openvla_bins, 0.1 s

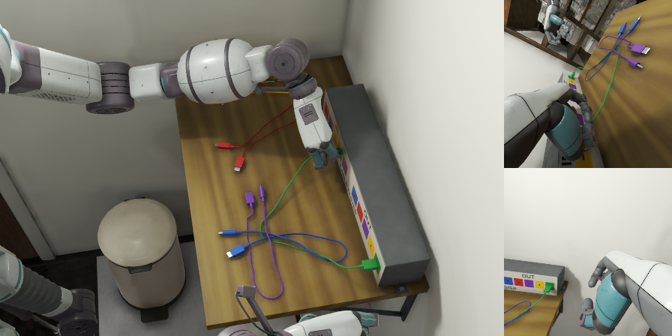R 158 275 1096, 27 13 95, 96 -14 -25, 14, tips 24 34 133, 26 83 136, 9 54 93. L 181 -32 1453, 45 49 74, -17 -77 61, 0, tips 29 -47 133, 34 -66 135, 9 -55 83. Base. Camera 1205, -1 -59 -81

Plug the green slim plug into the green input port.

128 128 128 128 128 128 31 128 128 128 128 128 128 128 128 128 128 128 128 128 128 128 0 129 128 128 128 128 128 128 128 128 128 128 128
